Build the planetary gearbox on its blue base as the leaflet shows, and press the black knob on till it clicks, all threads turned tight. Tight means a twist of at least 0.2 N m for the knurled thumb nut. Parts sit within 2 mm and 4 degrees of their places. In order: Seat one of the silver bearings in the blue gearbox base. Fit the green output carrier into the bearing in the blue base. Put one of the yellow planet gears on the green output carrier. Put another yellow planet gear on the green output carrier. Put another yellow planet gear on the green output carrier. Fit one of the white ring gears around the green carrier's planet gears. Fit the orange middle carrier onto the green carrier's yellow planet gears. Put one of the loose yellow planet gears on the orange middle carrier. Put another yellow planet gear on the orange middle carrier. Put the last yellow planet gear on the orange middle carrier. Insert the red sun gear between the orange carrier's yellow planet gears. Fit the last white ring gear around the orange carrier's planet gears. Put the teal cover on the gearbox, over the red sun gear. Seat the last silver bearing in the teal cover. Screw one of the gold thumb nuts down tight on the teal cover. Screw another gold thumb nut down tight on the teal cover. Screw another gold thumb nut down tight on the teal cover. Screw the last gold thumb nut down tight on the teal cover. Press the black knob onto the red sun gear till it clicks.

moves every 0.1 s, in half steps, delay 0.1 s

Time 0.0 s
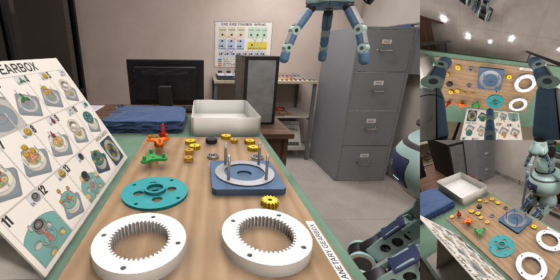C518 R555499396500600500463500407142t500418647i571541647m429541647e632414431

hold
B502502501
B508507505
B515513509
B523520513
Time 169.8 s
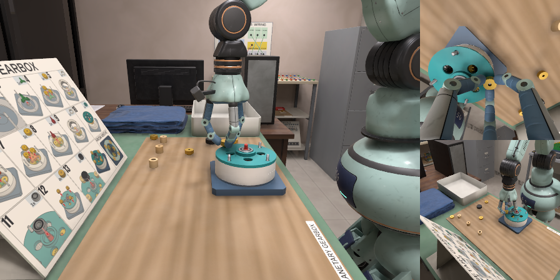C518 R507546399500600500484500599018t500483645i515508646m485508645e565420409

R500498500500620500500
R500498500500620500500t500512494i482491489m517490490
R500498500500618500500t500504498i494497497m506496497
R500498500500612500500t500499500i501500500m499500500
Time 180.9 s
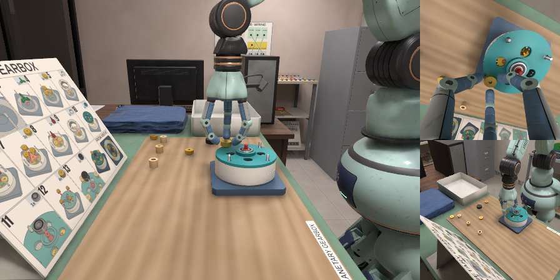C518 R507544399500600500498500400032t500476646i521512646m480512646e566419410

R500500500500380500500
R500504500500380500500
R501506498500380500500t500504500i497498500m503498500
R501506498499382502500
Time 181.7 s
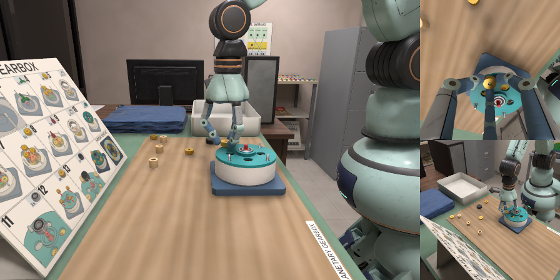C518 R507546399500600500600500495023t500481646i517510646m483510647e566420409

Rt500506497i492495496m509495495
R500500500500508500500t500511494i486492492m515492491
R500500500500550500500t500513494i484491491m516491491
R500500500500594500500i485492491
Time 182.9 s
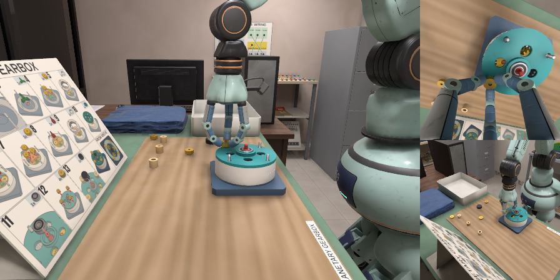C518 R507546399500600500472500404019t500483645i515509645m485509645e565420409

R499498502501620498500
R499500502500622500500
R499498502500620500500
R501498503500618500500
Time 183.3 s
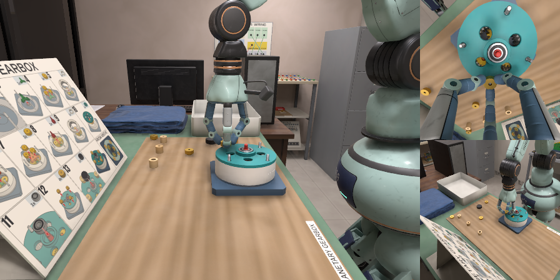C518 R507546399500600500407500462018t500483645i515508645m486509645e565420409

R499498502500620500500
R500498500500620500500i477489486m520486486
R502498501500622500500
R501498503500620500500
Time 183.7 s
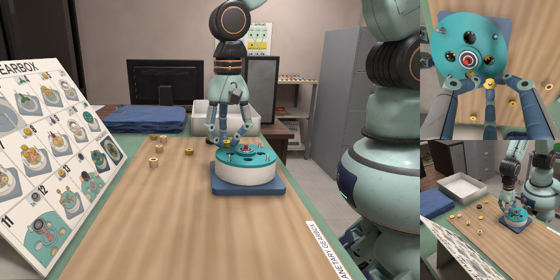C518 R507546399500600500413500549018t500483645i515508645m485509645e565420409

R501498503500620500500
R502498501500620500500
R502498501500622500500
R502498501501618498500
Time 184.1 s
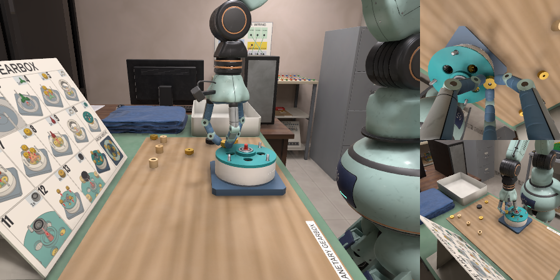C518 R507546399500600500484500599018t500483645i515509645m485508645e565420410

R502498501501620498500
R502498501500620500500t500513493i483492490m516490490
R502498501500620500500t500505498i494497497m506496497
R500498500500612500500t500499500i501500500m499500500
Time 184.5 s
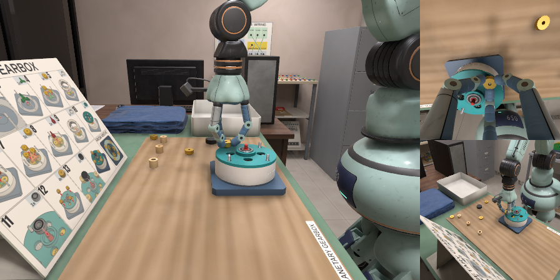C518 R507546399500600500567501574019t500482646i515509645m485508645e565420410

R500498500501568498500t500497500i503502500m498502500
R500498500501524498500m498501500
R500500500
hold
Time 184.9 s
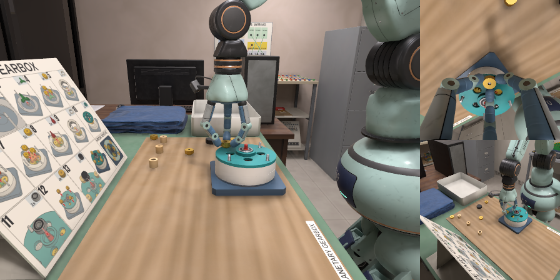C518 R507546399500600500592500540025t500479646i517510645m482510646e565420410

R500500500500492500500t500499500i501501500m499501500
R500494500499452502500m499501500
R500490500499406502500t500498501i502501501m498501501
R500492500500384500500i502501501m498501501
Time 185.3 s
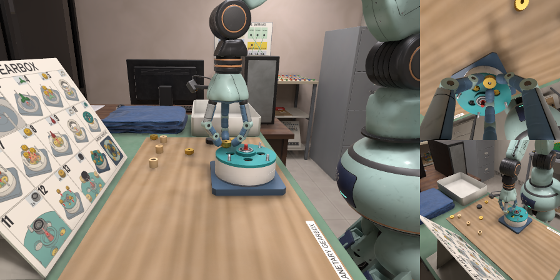C518 R507545399500600500579500561027t500478646i518511645m481510646e566420410

R500498500500380500500t500498501i502501501
R500500500500380500500m499501500
R500500500500382500500m499501500
R500500500500380500500
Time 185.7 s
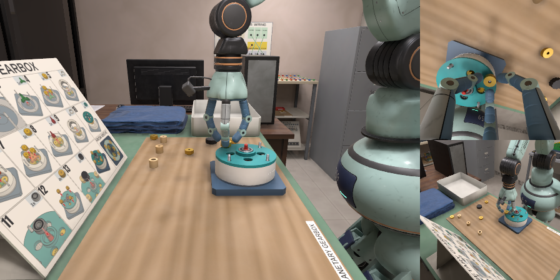C518 R507544399500600500502500600031t500476647i520512646m480511646e566419410

R500500500500380500500
R500500500500380500500
R500500500500382500500
R499500502498382499500
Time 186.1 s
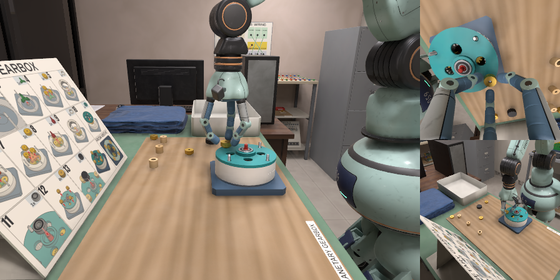C518 R507544399500600500423500564032t500476647i520512646m479512646e567419410

R499500502498378499500
R500500500500382500500
R501500498500382500500
R500500500500382500500
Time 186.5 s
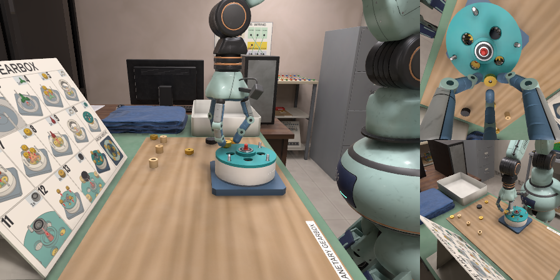C518 R507544399500600500402500480032t500476647i520512646m479512646e566420410

R500500500500380500500
R500500500500380500500
R500500500500380500500
R500500500500380500500
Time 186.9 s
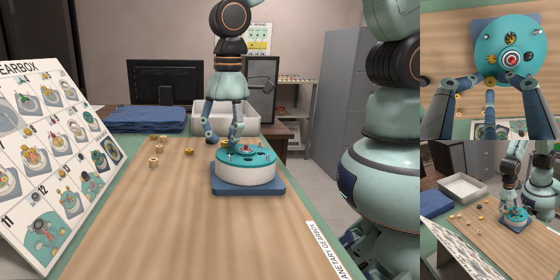C518 R507544399500600500454500411032t500476647i520512646m479512646e566420410

R500500500500380500500
R500500500500382500500
R500502500500380500500
R500504500500382500500
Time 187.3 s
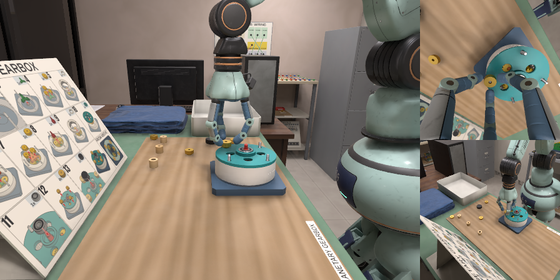C518 R507544399500600500541500409032t500476647i520512646m479512646e566420410

R500506500500382500500t500505500i497498500m504498500
R500506500500382500500
R500504500500386500500t500506500i497498500m504498500
R500502500499430502500t500504500i496498500m504498500
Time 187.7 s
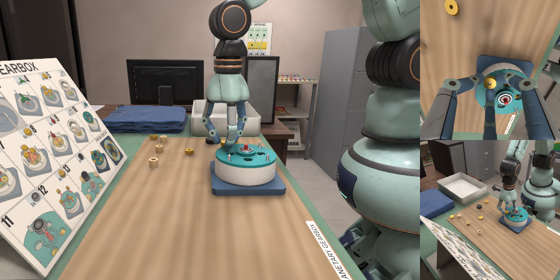C518 R507546399500600501597500474025t500480647i518510646m482511647e566420409

Rt500504498i497498498m504497498
R502500501500496500500t500511495i488493494m513493493
Rt500514493i485491491m517490490
R500500500t500514493
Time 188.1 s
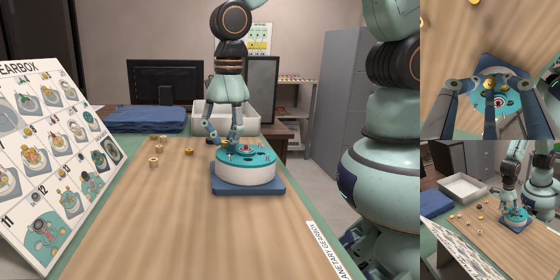C518 R507546399500600500600500495020t500482647i515509645m484509646e566420409

R500500500500508500500t500515492i485491491m517490490
R500500500500548500500t500515492i484491490m518490489
R502498501500592500500i483491490m518489489
R502498501500612500500t500516492i482490489m519488488
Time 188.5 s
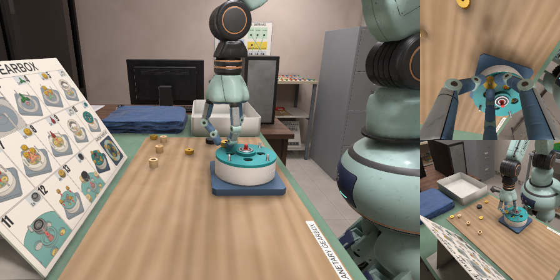C518 R507546399500600500596500472019t500483646i515508645m485509645e565420409

R500500500500614500500t500518490i479488487m522486486
R500498500500616500500t500520488i477487484m524485483
R500498500500616500500t500521488i476486483m526484482
R500498500500616500500
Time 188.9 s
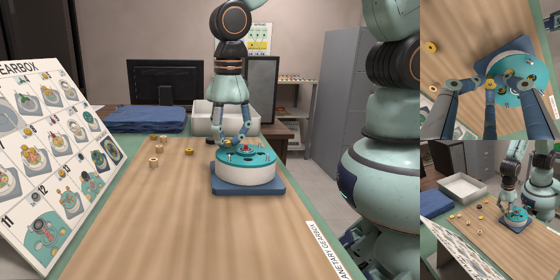C518 R507546399500600500541500409018t500484646i515509645m485509645e565420409

R500498500500616500500
R500498500500614500500
R500498500500616500500
R500498500498616499500
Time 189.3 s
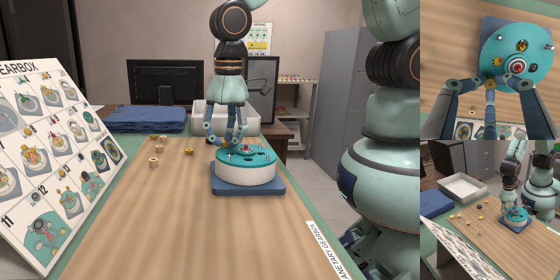C518 R507546399500600500458500409018t500484646i515508645m485509645e565420409

R500498500498614499500
R499498502500616500500
R499498502500616500500
R500498500500616500500
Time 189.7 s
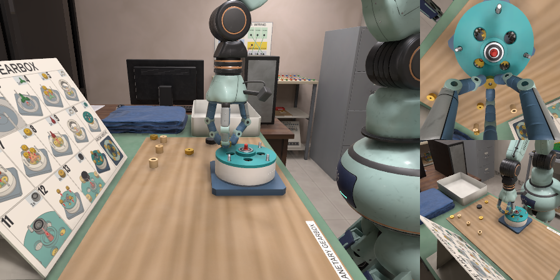C518 R507546399500600500404500473018t500484646i515508645m486509645e565420409

R500498500500610500500
R499498502500590500500i474488483m524483482
R499498502500566500500t500518490i477489486m521484485
R499498502500554500500t500516492i480492489m517486489
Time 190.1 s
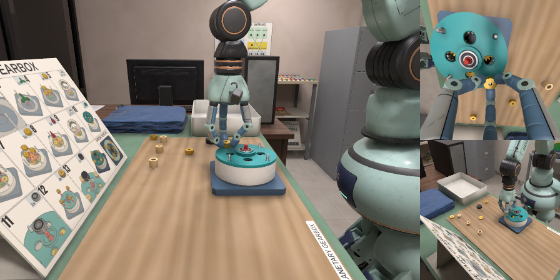C518 R507546399500600500410500544018t500483646i515508645m486509645e565420409

R499498502500552500500t500518491i478490487m520485486
R500498500500552500500t500520489i475489485m522484484
R502498501500552500500t500522487i474488483m524484482
R502498501500554500500t500519489i477490486m521485485
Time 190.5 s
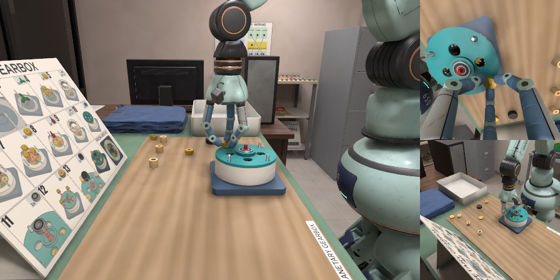C518 R507546399500600500438500579018t500483646i515508645m485509645e565420409

R500498500500554500500t500515492i482492490m516488489
R499498502500552500500t500517491i479491488m519486487
R501498503500552500500t500519490i477489486m521484485
R502498501500554500500t500522488i474488483m524483482
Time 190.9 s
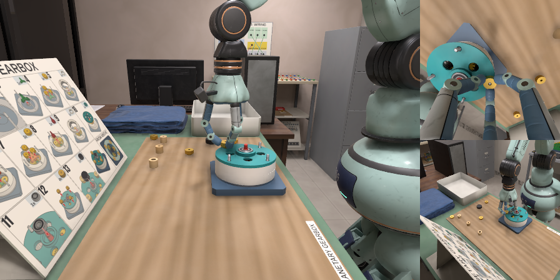C518 R507546399500600500473500596019t500483646i515507645m485509645e565420410

R500498500500554500500
R500498500500552500500
R500498500500552500500i474489484m523482483
R499498502500552500500
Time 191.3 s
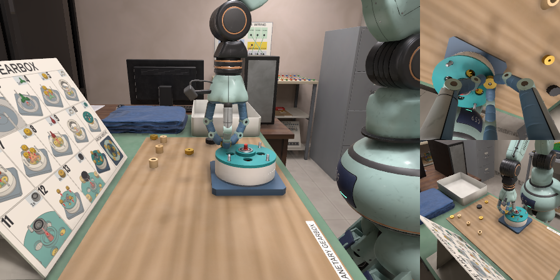C518 R507546399500600500507500600019t500483646i516507645m486510645e565420410

R501498503501550498500i473491483m522480482
R502498501501540498500i473493484m521478482
R502498501500526500500i472496484m520477482
R502498501500520500500
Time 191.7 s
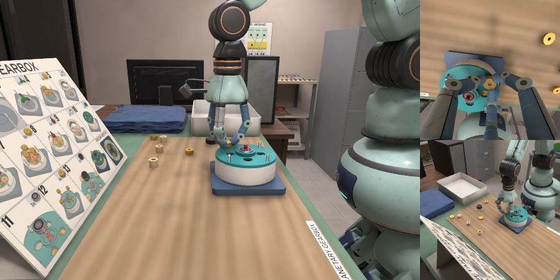C518 R507546399500600500539500592018t500483646i516503644m487512645e565420409

R502498501500518500500i471497484m520476482
R502498501502518501500
R502498501502518501500
R502498501500518500500i470498484m520477482
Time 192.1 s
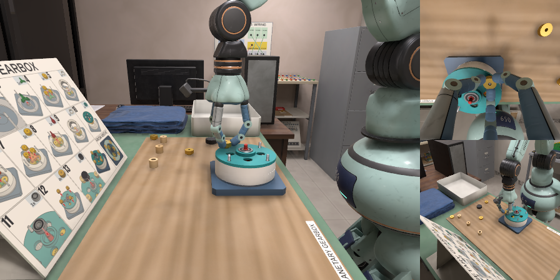C518 R507546399500600500551500586018t500483646i516504645m486510645e565420409

R502498501500518500500
R500498500500518500500
R500500500500496500500t501522488i473492484
R500500500500490500500
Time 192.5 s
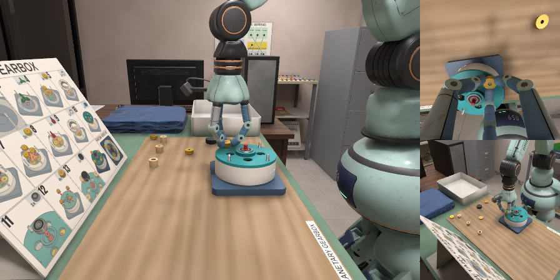C518 R507546399500600500560500580018t500483646i513510645m484508645e565420409

Ri475490484m522480482
hold
Ri476489484m523482482
R502500501500504500500t500525485i472486479m527480477
R502500501500512500500t500528482i469484475m531479473
R500500500500522500500i468484474m532479472
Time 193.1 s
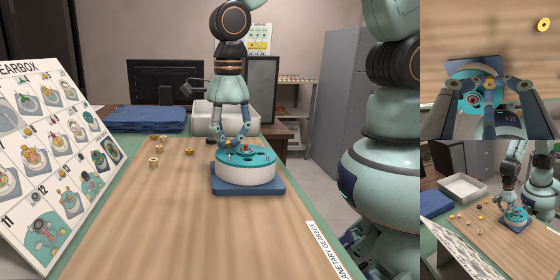C518 R507546399500600500557500582018t500483646i513510645m484506645e565420409

R500498500500528500500t500529481i468484474
R500498500500528500500
R500498500500518500500
hold
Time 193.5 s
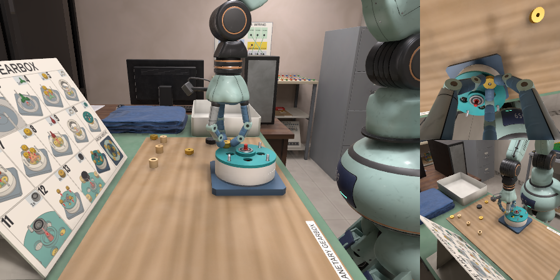C518 R507546399500600500570500571018t500483645i514508645m485508645e565420409

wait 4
R501496503
hold
hold
R499496502500514500500
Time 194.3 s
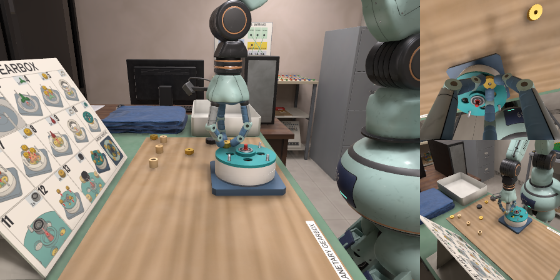C518 R507546399500600500572500570018t500483645i514508645m485508645e565420409

R499496502500526500500
R501496503500520500500
hold
hold
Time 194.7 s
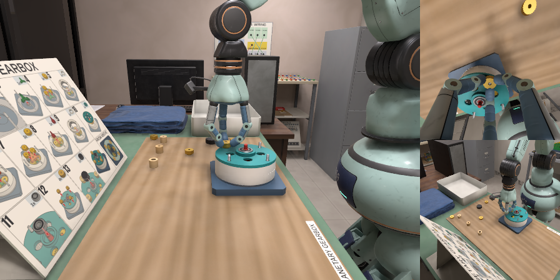C518 R507546399500600500579500561018t500483646i514508645m486508645e565420410

R500500500500500500500
hold
Rt500528482i466485474m529476473
hold
Rt500525485i471486478m527479477
R501498503t500511495i486494493m512490493
R501496503500504500500t500499500i501500500m499500500
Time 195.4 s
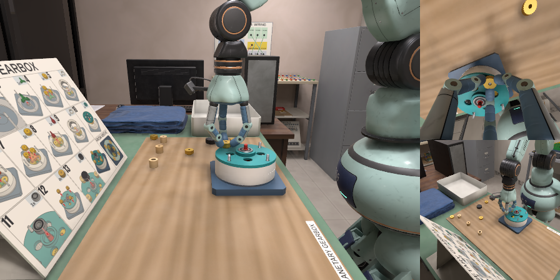C518 R507546399500600500579500562018t500483646i515508645m486508645e565420409

Rt500497500i502502500m498501500
R499498502t500497500i503503500m496502500
hold
Rt500499499
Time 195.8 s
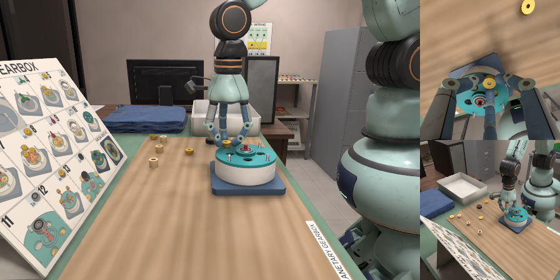C518 R507546400500600500580500561025t500479646i517510645m483510646e566420410

hold
Rt500498500i501501500m499501500
Rt500498501i502501501m498501501
Rt500498501
R500490500t500498501i502501501m498501501
R500476500t500497500i503502500m498501500
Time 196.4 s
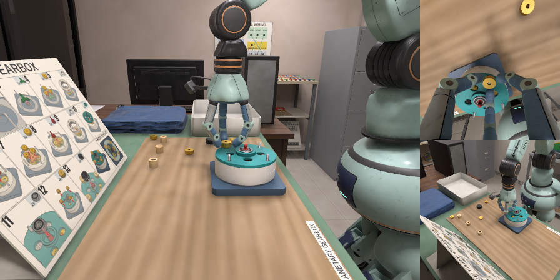C518 R507545400500600500580500561031t500477646i520511646m480512646e566420410

R498470504500486500500i502502500m498501500
R494472508500468500500
R489480512500452500500
R486490518500442500500
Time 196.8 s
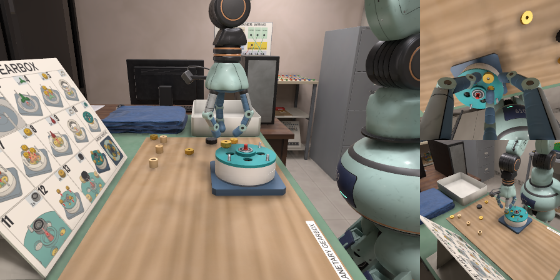C518 R506539401500600500569500573036t500474646i522513646m478513646e569418410

R483494520500432500500
R484498521500426500500
R484500521500420500500
R483500520500414500500
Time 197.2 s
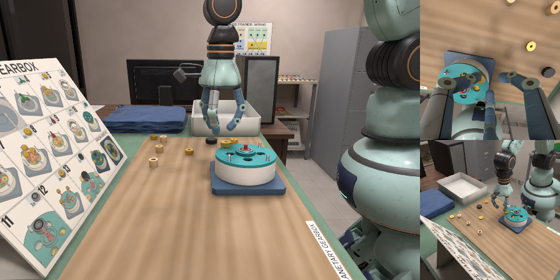C518 R503538405500600500523500597036t500474646i522513646m478513646e568419411

R482502522500408500500
R484502521500406500500
R484504521500400500500
R484506521500400500500
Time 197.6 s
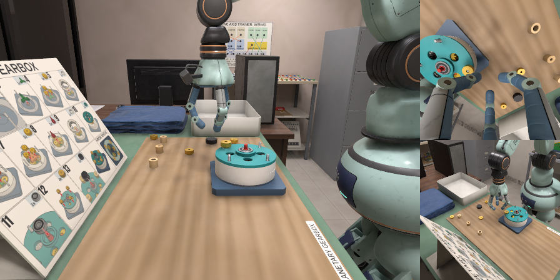C518 R499539410500600500448501585036t500474646i522513646m478513646e565420413

R483506520500394500500
R484506521499392502500
R484506521499390502500
R484506521502392501500
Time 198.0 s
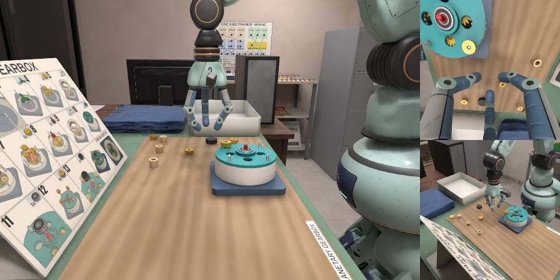C518 R496540414500600499405500532036t500474646i522513646m478513646e562422414

R484508521502390501500
R484510518500392500500
R483510520500390500500
R485512519500392500500
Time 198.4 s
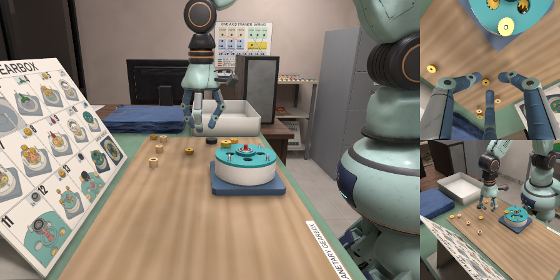C518 R492542418500600500412500453036t500474646i522513646m478513646e559424415

R485512519500394500500
R485512519499396502500
R485514519499398502500
R486514518502402501500
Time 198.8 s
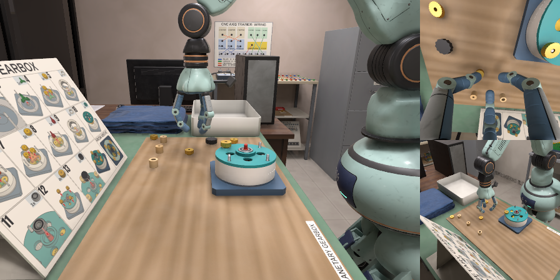C518 R489545423500600499472500404036t500474646i522513646m478513646e556426417

R486516518502406501500
R489518517500410500500
R490518515500416500500
R490520515500424500500
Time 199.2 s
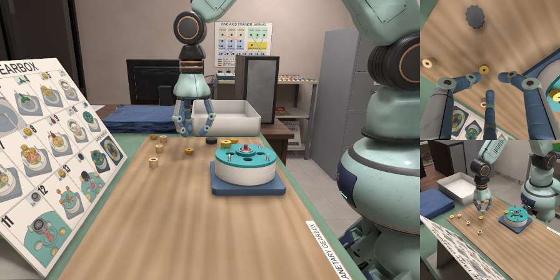C518 R486548426500600500539500408036t500474646i522513646m478513646e552429419

R492522511500430500500
R493524510499434502500
R495526506501448503500
R496526503502462501500
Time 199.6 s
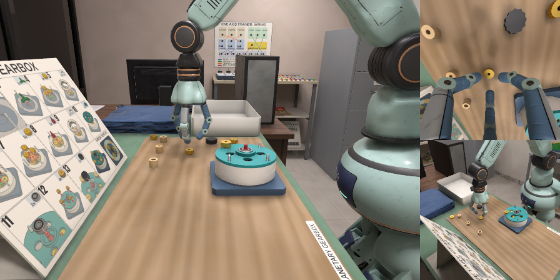C518 R484553429500600500579500439036t500474646i522513646m478513646e548432420

R500518500500478500500
hold
hold
hold
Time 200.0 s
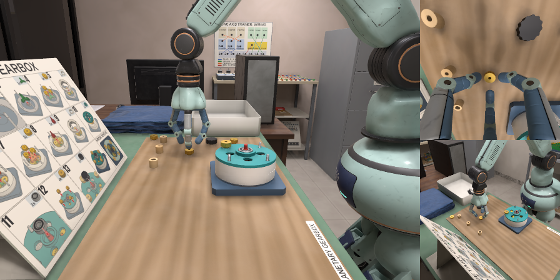C518 R484556429500600500587500450036t500474646i522513646m478513646e546434421

R500508500
R500518500
R500526500
R500528500t500504500i497498500m503498500
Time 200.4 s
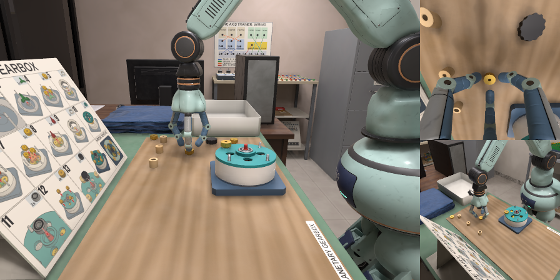C518 R484559429500600500587500450036t500474646i522513646m478513646e545436421

R500520500
R500510500t500504500m503498500
Rt500502499i497498499m504498499
Rt500499500i501500500m501500500
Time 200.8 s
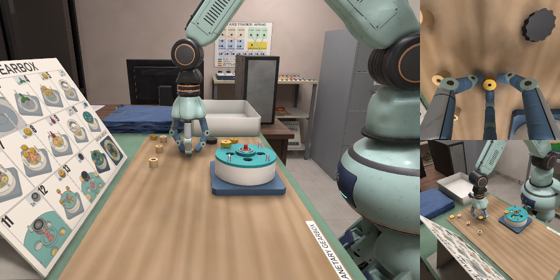C518 R484562429500600500587500450029t500478646i519512646m481511646e543437421

Rt500503499i496497498m505498498
Rt500506498i492495497m508495496
Rt500510496i487493494m512493494
Rt500507497i492495496m508495496
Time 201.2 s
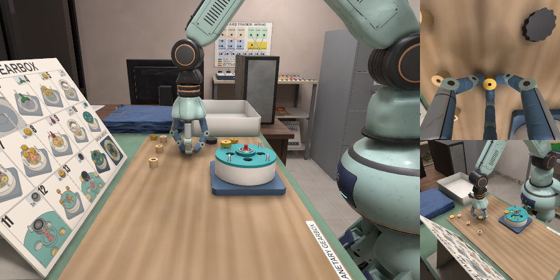C518 R484562429500600500587500450022t500480645i516509645m485509645e543437421

Ri492496497
Rt500507498m508495497
Rm508495496
Rt500507497i492495496
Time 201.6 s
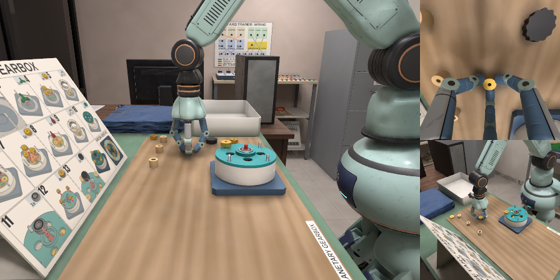C518 R484562429500600500587500450021t500481645i515509645m485509645e543437421

Rm509494496
Rt500508496i491494495m509494495
Rt500508497
Ri490495495
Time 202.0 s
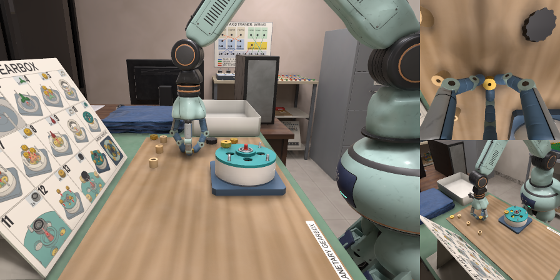C518 R484562429500600500587500450020t500481645i515508645m485509645e543437421

R500502500
hold
hold
R501492498
